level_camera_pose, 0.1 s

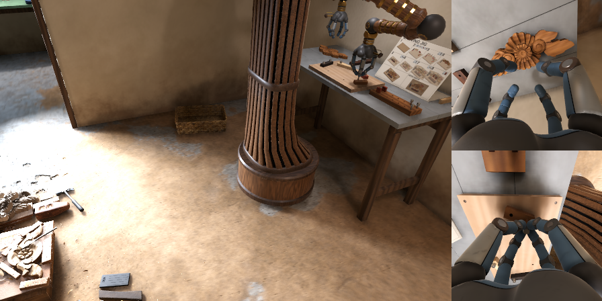R 838 713 1837, 0 100 0, -93 0 38, 11, tips 0 -15 179, 14 0 179, 0 15 179, -16 0 179. L 875 666 2508, 0 100 0, -74 0 67, 62, tips 0 41 179, 41 0 179, 0 -41 179, -41 0 178. Base. Camera 808, 1 58 81, 100 -1 0
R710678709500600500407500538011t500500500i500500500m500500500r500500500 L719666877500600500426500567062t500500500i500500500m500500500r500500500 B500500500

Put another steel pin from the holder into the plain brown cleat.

R710683709500600500407500538000t500506497i491500495m500491495r508500496 Lm501500500
